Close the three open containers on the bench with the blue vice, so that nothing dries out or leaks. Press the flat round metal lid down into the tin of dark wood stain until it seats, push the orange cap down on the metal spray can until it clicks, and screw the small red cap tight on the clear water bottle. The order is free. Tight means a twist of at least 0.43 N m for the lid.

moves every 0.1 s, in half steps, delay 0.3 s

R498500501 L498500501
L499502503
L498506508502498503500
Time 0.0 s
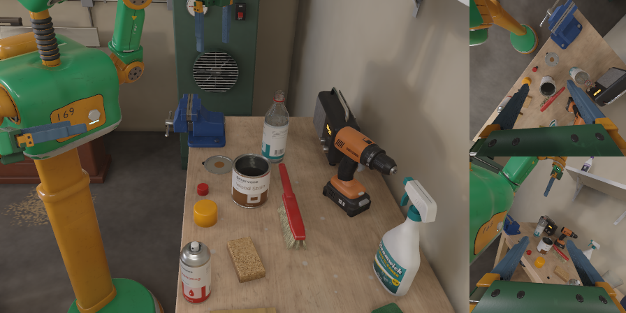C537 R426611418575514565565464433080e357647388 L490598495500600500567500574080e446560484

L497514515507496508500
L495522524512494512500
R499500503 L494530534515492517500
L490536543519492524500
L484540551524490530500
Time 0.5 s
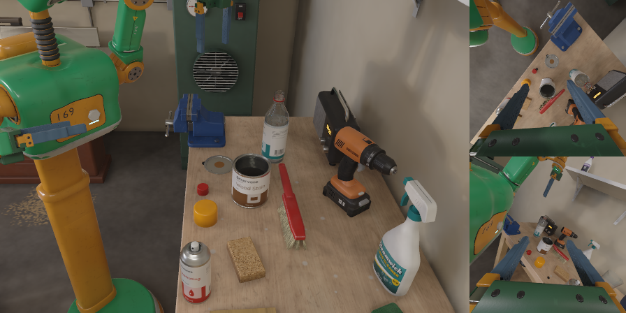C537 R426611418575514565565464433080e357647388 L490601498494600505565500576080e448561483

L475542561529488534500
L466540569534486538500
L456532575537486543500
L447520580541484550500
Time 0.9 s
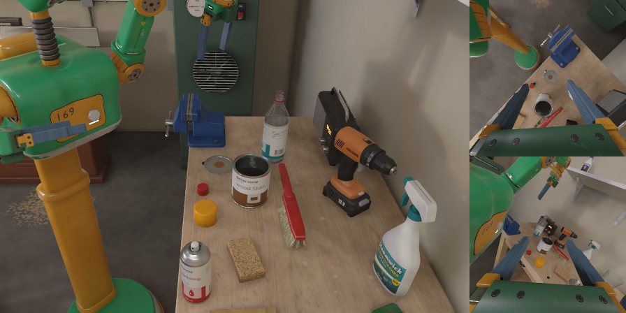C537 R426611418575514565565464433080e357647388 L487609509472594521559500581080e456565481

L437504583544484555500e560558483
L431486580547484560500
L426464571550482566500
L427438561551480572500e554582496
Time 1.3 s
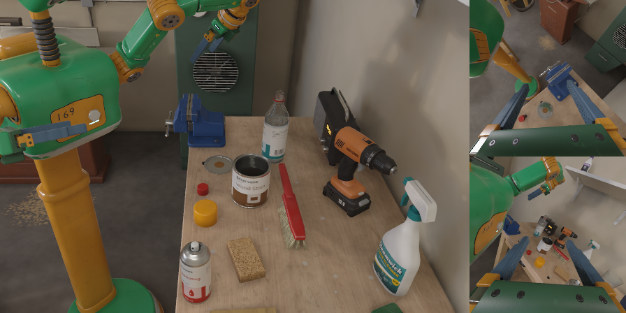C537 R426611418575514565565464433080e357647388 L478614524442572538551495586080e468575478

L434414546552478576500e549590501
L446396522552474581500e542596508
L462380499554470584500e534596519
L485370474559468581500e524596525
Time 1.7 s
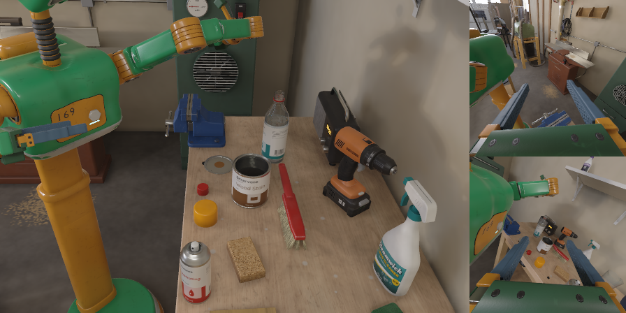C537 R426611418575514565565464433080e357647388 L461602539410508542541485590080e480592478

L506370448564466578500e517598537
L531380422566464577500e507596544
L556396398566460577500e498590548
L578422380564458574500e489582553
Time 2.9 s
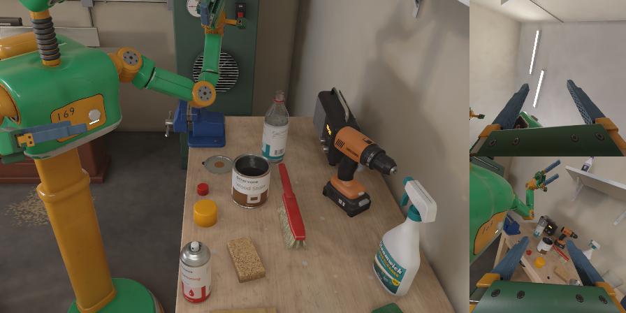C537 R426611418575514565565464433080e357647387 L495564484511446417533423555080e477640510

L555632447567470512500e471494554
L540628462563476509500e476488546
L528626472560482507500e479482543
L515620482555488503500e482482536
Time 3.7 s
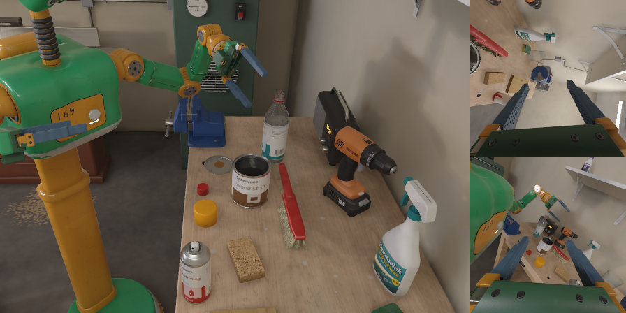C537 R426611418575514565565464433080e357647388 L518617461553535422538409485080e466637530

L488562503528502500500e496482514
L488550503523502500500e499484510
L489538502518504499500e500488507
L490528503513504499500
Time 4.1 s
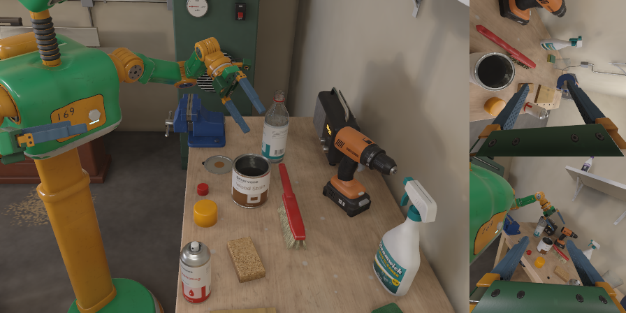C537 R426611418575514565565464433080e357647387 L517636460553554435537416460080e465634534

L492516502507502500500
hold
hold
hold
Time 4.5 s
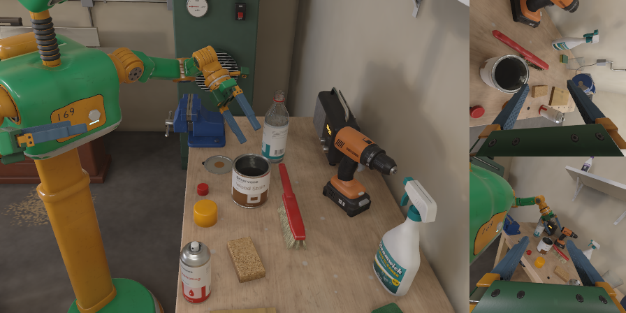C537 R426611418575514565565464433080e357647387 L516644461552562441536422449080e464633535

hold
hold
L497498502
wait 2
R511528510490500494460 L493518520511496503462
R527558519478498490500 L488538542521492508500
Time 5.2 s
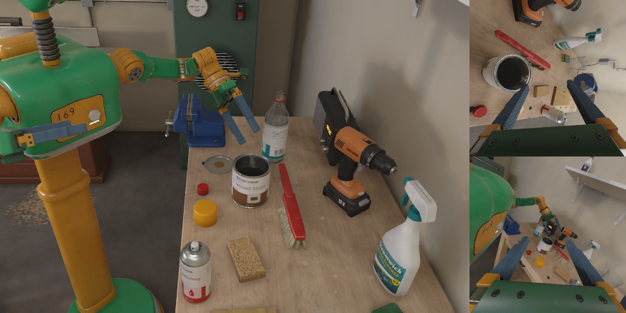C537 R426611418575514565565464433080e357647387 L515644461551562441536422449080e464633535

R542578520471498487500 L486550555528488512500
R551590516469498486500 L487554561530488512500
R550594522470498488500 L487554561530488512500
R545594529471500489500 L485554562532488511500
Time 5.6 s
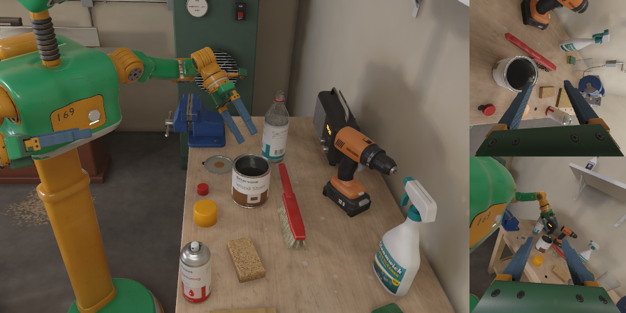C537 R430619420575516564563453438040e359653393 L514649467551570450541429443046e463633536

R540592541473500490500 L482554564532488511500
R535590551473498490500 L481554562532488511500
R528586560474498492500 L483552561532488511500e500484507
R522582568474498492500 L484550563532486511500
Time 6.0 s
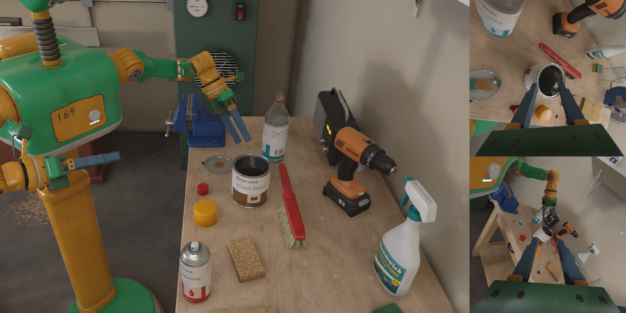C537 R443641428577521561556433452040e360661405 L511663482547585475553450432042e460634537

R512574579473498490500 L483552561530486512500
R504568586472498488500 L481550562531488514500
R493556587470498488500 L481548562532488511500
R489550588467496487500e467488570 L481546558529488511500
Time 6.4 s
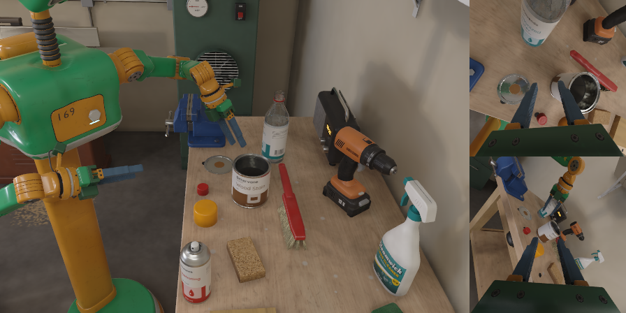C537 R449658443578525557550421466040e357665420 L508675496541591501564472428042e460631539

R494552580466494485500e475486561 L484540551527490510500
R503558568468494484500 L487530540521492508500
R514570564468496484500 L490518522513494506500
R522578561468496484500 L495508508
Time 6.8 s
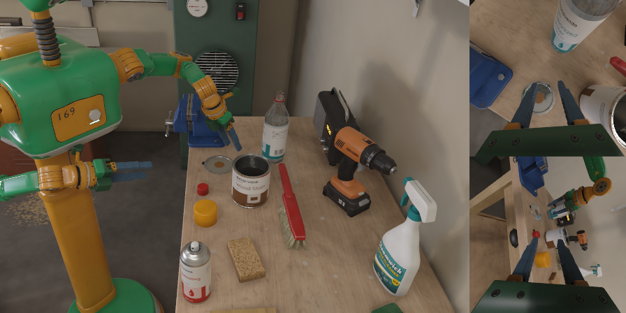C537 R449670461581529551541410486040e351663435 L504685509532592524571494430042e462628539

R521570552472496488500 L498502501
R515558542476496491500
R508536525485498495500 L497500499502500499500
R501516509
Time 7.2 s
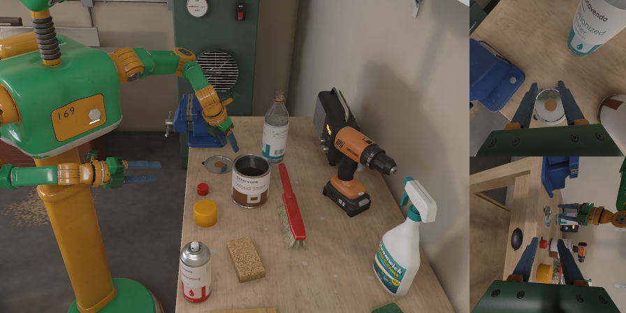C537 R454683473584530546531405505040e353663440 L503687512529591530573500432042e463628538

L498498497500500500500
hold
R499500498
hold
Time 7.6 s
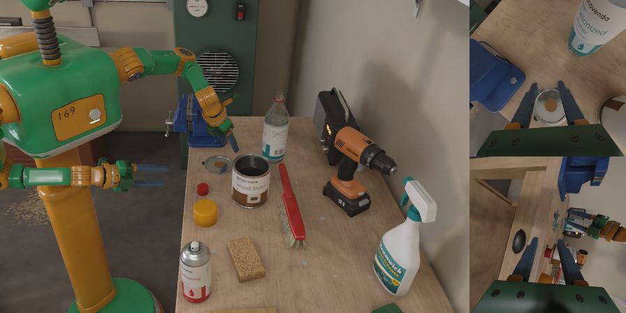C537 R456689477584531544527405514040e355663441 L503688512529591531573500432042e463627538

hold
R497500499499500498500
hold
L498500497
hold
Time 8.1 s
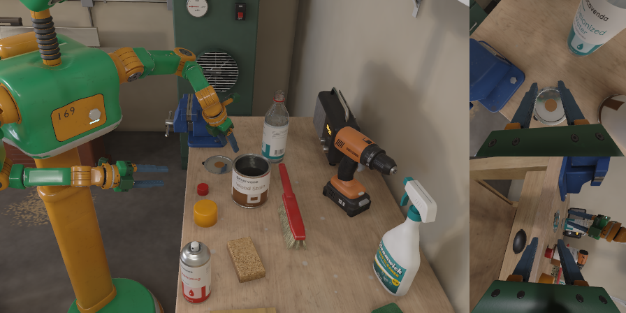C537 R456689477584531544527405514040e355663441 L503687512529591531573500432042e463627538

hold
hold
L505522504
L511544507
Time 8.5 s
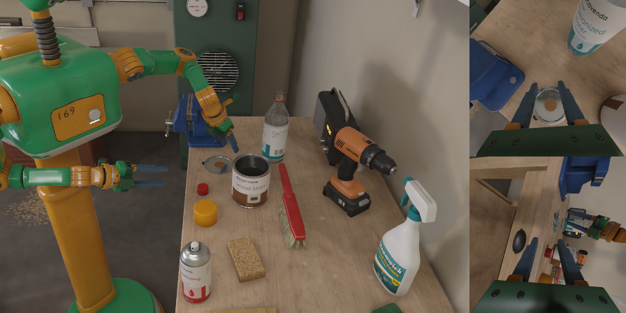C537 R456689477584531544527405515040e355663441 L503688512529591531573500432042e463627538

L509542507e509494495
L503530501
L499522498
L498516497
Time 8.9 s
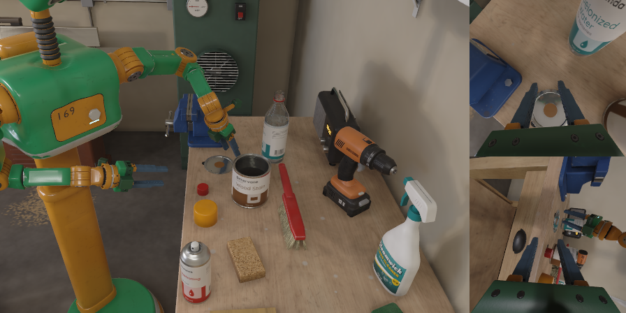C537 R456689477584531544527405514040e355663441 L505695513529591531573500432042e465627537

L496510498
L496510498
L498512497
hold
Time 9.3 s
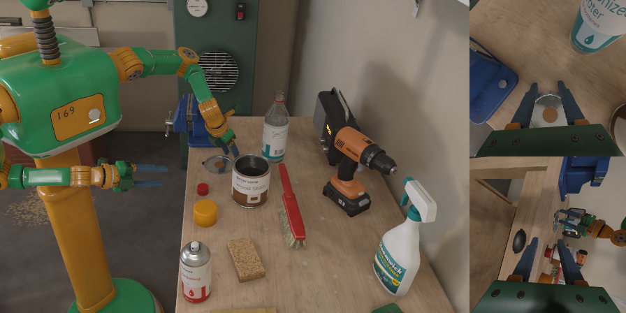C537 R455689477584531544527405515040e355663441 L505697513530590532573500432042e465627536

hold
hold
L494506494
L489500490
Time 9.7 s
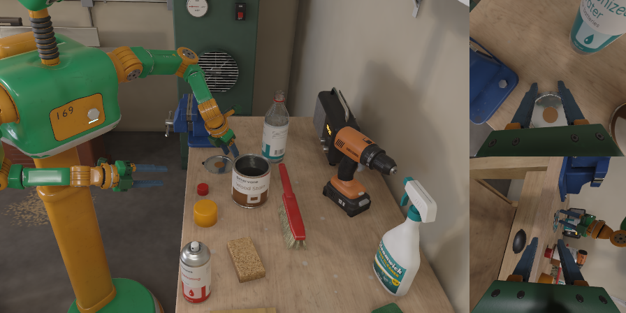C537 R455689478584531544527405515040e356663441 L505697513530590532573500431042e466627536

R501500497 L472498477
L453498463
L445500458
L445500458
L446500460e499536482
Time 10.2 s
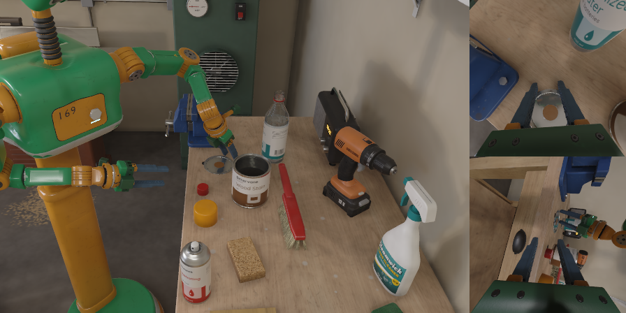C537 R456689477584531544527405514040e355663441 L500697509529590531573500431042e466629536

L449502460e506530478
L453502463e506530475
L457500467e505528476
L471500478e504516484
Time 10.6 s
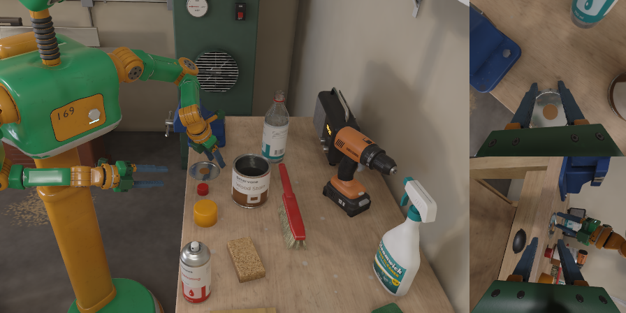C537 R456689477584531544527405514040e356663441 L490697502530590531573500431042e465636531

L485500490e503504494
L494500497e504496500
Le501498502
hold
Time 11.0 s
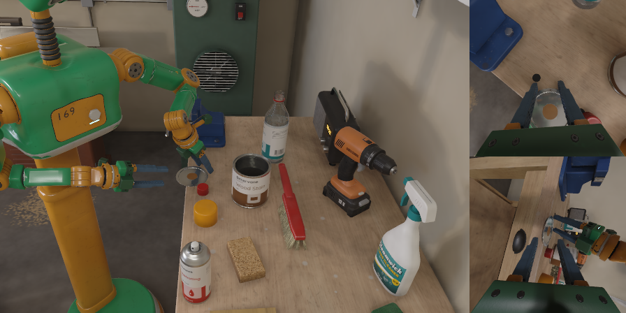C537 R456689477584531544527405514040e356663441 L483697496529590531573500432042e466640528

hold
R504504502506498490500 L516470500e520470502
R512506505512498477500 L537438499500502500500e537440504
R516514500514502473500 L555426503500504500500e533428509
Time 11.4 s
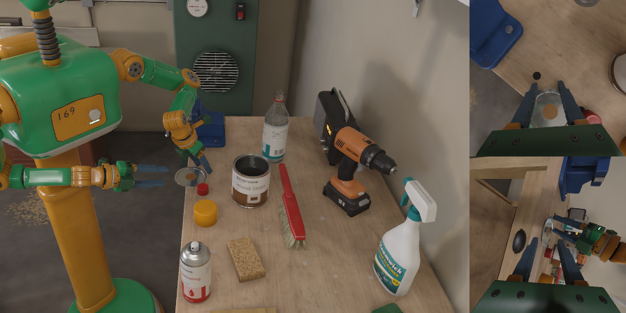C537 R456689477584531544527405514040e356663441 L483697496529591531573500432042e466640528

R516524491514504476500 L569426506500504500500e520432511
R521526492512502477500 L578426507502506499500
R527516503508500479500 L580428506502506499500
R531504514505498488500 L573434506501506497500
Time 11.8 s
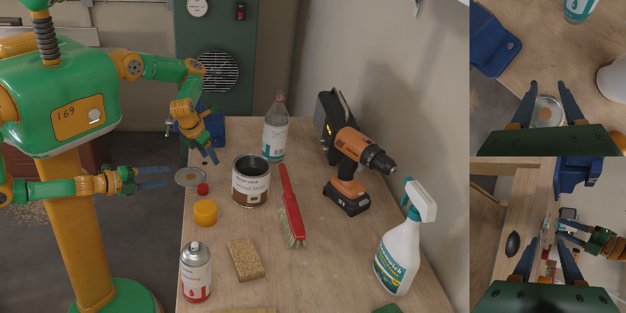C537 R459692479588513546512401506040e369667422 L492684496529591530572500430042e473626529

R529500518 L559446505501504497500e511486491
R516500511500500500500 L532468502e508492493
L509488499501502497500e502500496
hold
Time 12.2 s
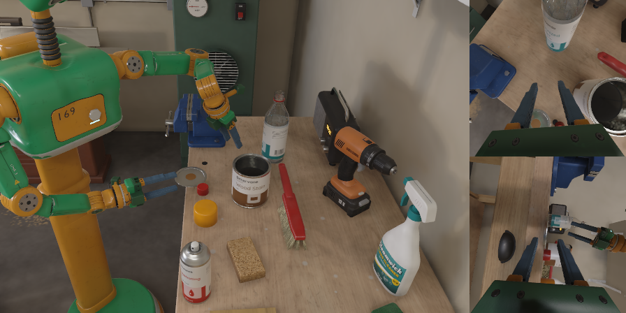C537 R465695480588500547500400500040e382666423 L509670497530591529569501427042e475622527

hold
hold
hold
L499500503
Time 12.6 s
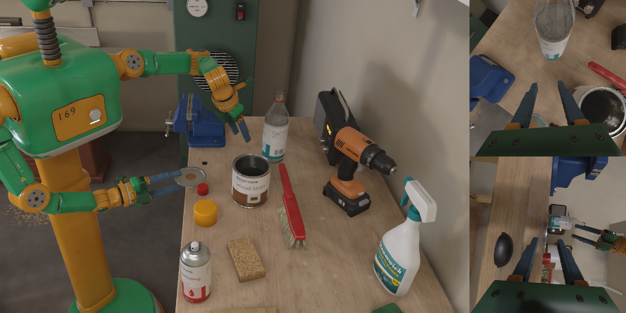C537 R466695481588500547500400500040e383666424 L511667497531591529568500427042e476622527

R496500500
hold
L497498499
hold
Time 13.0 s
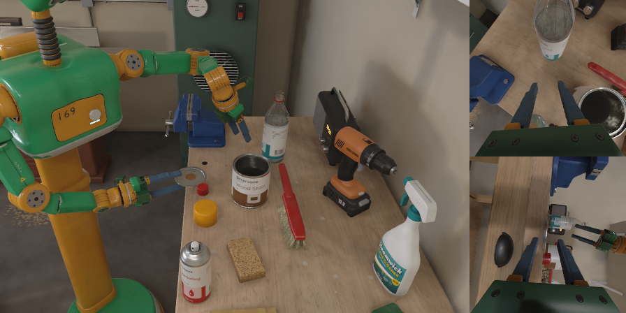C537 R466695481588500547500400500040e383666424 L512668498531591529568500427042e476621527

hold
R497500499500500500460 L497500499
hold
hold
hold
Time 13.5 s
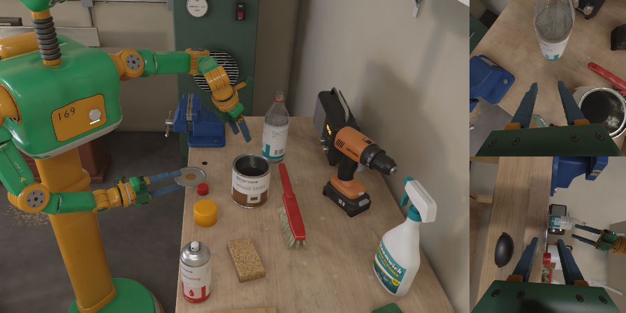C537 R466695481588500547500400500039e383666424 L512668498531591529568500427042e476622527

hold
hold
hold
hold
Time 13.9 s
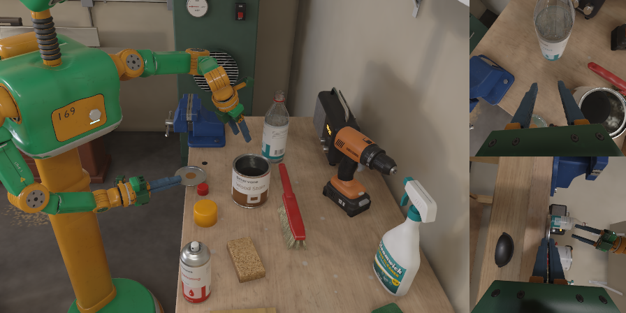C537 R466695481588500547500400500002e383666424 L512668498531591529568500427042e476622527

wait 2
R499480498
R501448497
R504428479
R515424450501502497500
R525432428501504497500
R530442417502506499500
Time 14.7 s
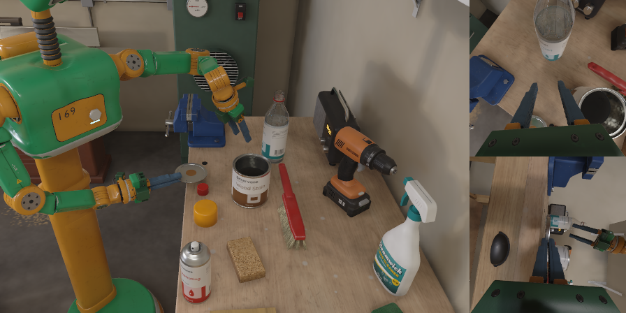C537 R467688480588501547501400500002e377666420 L512668498531591529568500427042e476622527

R538446415502506499500
R547446422501506497500
R560448444501508497500
R578454475
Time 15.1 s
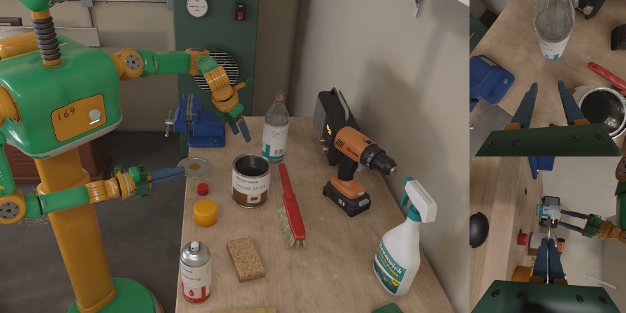C537 R473674464589501545501400500002e374665413 L512668498531591529568500427042e476622527

R582464501502506499500
R571476514
R549484516501502502500
R522492510
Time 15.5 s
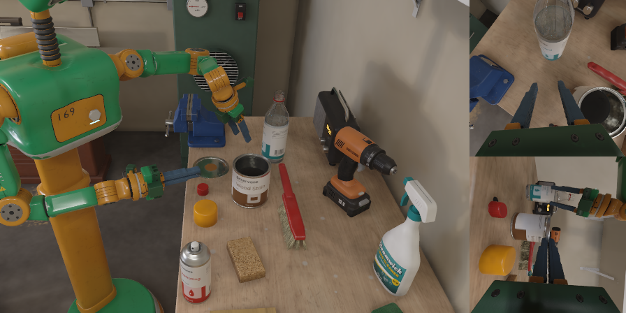C537 R488663455591500542499400500002e386664416 L512667498531591529568500427042e476621527

hold
hold
hold
R498500501
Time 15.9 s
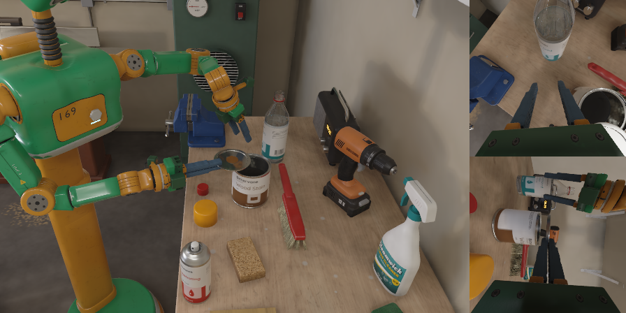C537 R497660458591500541500400500002e392662420 L512668498531591529568500427042e476621527

hold
R512504509
R538510524502500499500
R544522523
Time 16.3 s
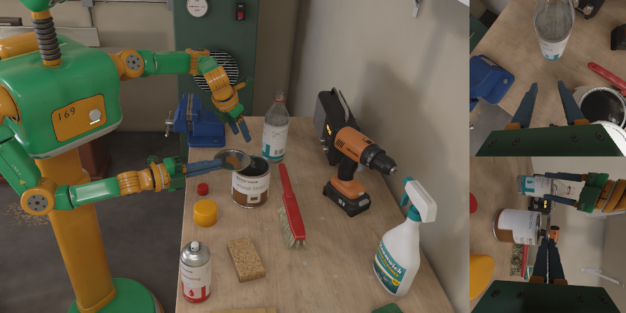C537 R497660458591500541500400500002e392662420 L512668498531591529568500427042e476621527

R528532504498502501500
R510526494497502499500
R500510496
hold
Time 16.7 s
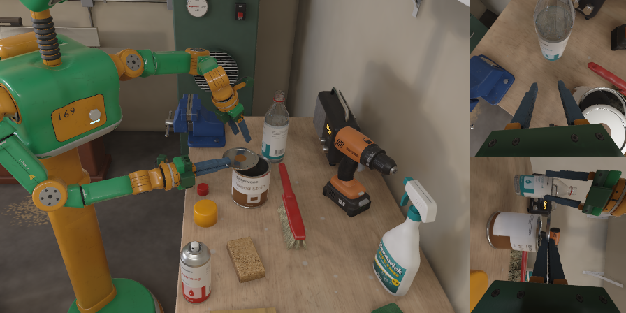C537 R505665462591500541500400499002e405653415 L512668498531591529568500427042e476621527

hold
hold
hold
hold
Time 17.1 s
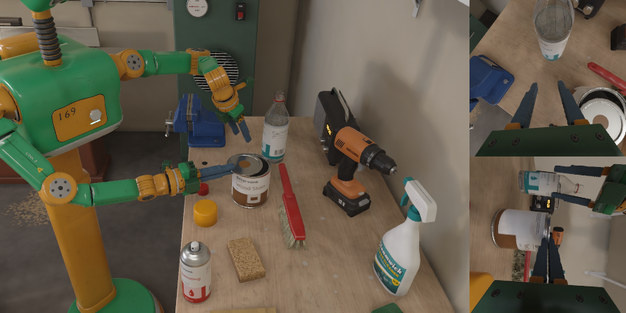C537 R505667461591500541500400500002e406652415 L512667498531591529568500426042e476621527

R494496501
hold
hold
hold
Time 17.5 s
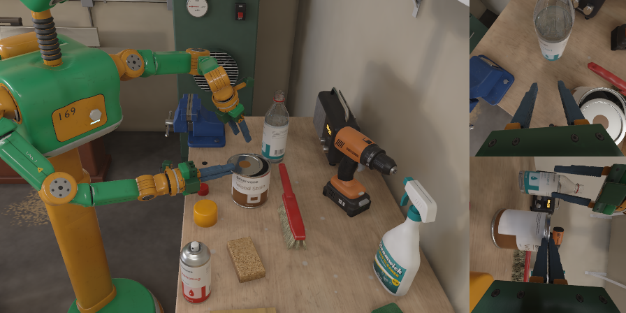C537 R505667461591500541500400500002e406652415 L512668498531591529568500427042e476621527

hold
R497498499500500500540
hold
hold
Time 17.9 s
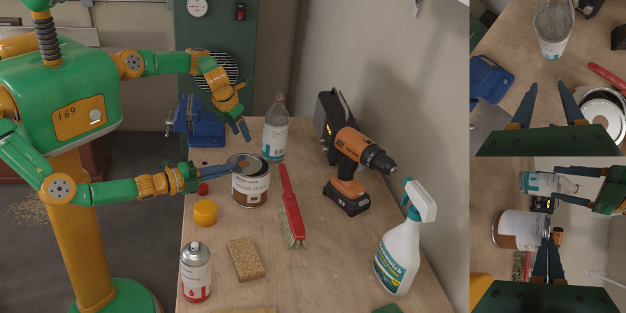C537 R505667461591500541500400500002e406652415 L512668498531591529568500427042e476621527

hold
R484500496
R462500487
R459500485521500508500
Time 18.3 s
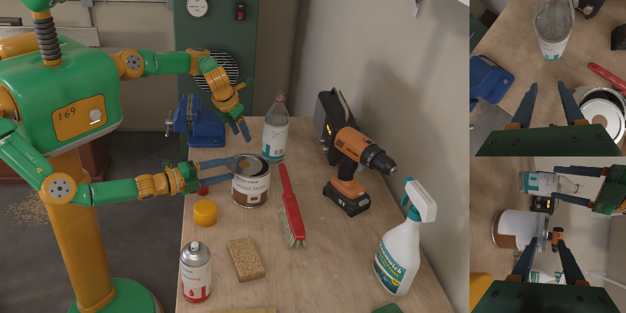C537 R505666461591500541500400500042e406652415 L512668498531591529568500427042e476621527

R476496491559500526500
R492496498585502538500
R498498501592502539500
R499498503594502538500
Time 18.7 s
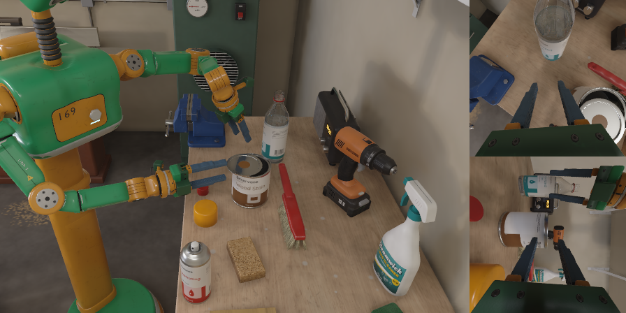C537 R499667459591500541510403479042e399656412 L512667498531591529568500427042e476621527

R497496499595500539500
R496496500593500540500
R496498500594500542500
R496498498572504536500e503496498
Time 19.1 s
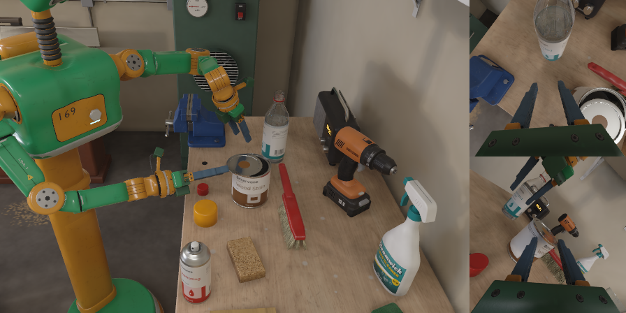C537 R500666459591500541536455418042e401655410 L512668498531591529568500427042e476621527

R497494499532502523500
R498490504503498517500
R498492504493500520500
R497500502489500525500
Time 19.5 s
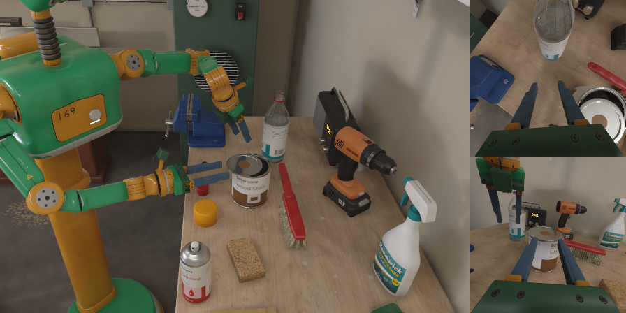C537 R499666459591504540540500408042e401653409 L512668498531591529568500427042e476621527

R497500502488500528500
R496498500488500528500
R496498500490500522500
R496498500493500516500
